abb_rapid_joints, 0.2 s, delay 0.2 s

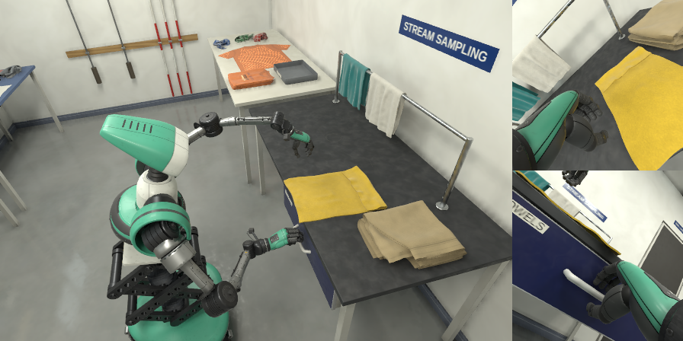R joints 48 38 -79 98 -59 -66 111, 601 -106 694, 82 -1 -57, 57 0 82, 37, tips 15 21 124, 21 73 125, 4 73 125, -12 73 122, -28 75 109. L joints 115 33 -89 70 75 -64 32, 730 155 954, 5 0 -100, -99 13 -5, 29, tips 15 -25 124, 21 -69 125, 4 -69 125, -12 -69 122, -27 -71 109. Torso joints 142. Base. Camera 267 -970 1830, 16 77 -62, 96 -25 -7
T_ROB_R: MoveAbsJ [48.2,38.4,-78.6,97.6,-59.4,-65.6,111.1], vmax, fine, tool0;
T_ROB_R: g_MoveTo 36.8;
T_ROB_R: Set_thumb [14.9,21.0,124.2];
T_ROB_R: Set_index [21.2,72.6,125.4];
T_ROB_R: Set_middle [4.2,72.9,125.1];
T_ROB_R: Set_ring [-12.2,72.7,121.9];
T_ROB_R: Set_little [-27.9,75.4,109.4];
T_ROB_L: MoveAbsJ [114.9,33.1,-88.8,69.5,74.7,-64.3,32.4], vmax, fine, tool0;
T_ROB_L: g_MoveTo 28.9;
T_ROB_L: Set_thumb [15.3,-24.7,124.0];
T_ROB_L: Set_index [21.1,-68.6,125.1];
T_ROB_L: Set_middle [3.9,-68.6,125.1];
T_ROB_L: Set_ring [-12.1,-68.8,121.9];
T_ROB_L: Set_little [-27.5,-70.8,108.8];
Set_torso [141.9];
Set_base [0.0,0.0,0.0];

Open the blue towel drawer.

T_ROB_R: MoveAbsJ [48.3,37.9,-78.5,96.7,-59.5,-65.3,111.4], vmax, fine, tool0;
T_ROB_R: g_MoveTo 21.8;
T_ROB_R: Set_thumb [15.0,28.5,124.2];
T_ROB_R: Set_index [21.2,63.8,125.5];
T_ROB_R: Set_middle [4.3,64.2,125.1];
T_ROB_R: Set_ring [-12.2,62.1,122.0];
T_ROB_R: Set_little [-27.9,66.6,109.4];
T_ROB_L: g_MoveTo 28.7;
T_ROB_L: Set_thumb [15.3,-24.6,124.2];
T_ROB_L: Set_index [21.2,-69.1,125.2];
T_ROB_L: Set_middle [3.9,-68.5,125.1];
T_ROB_L: Set_ring [-12.6,-68.3,121.7];
T_ROB_L: Set_little [-27.4,-70.9,108.8];
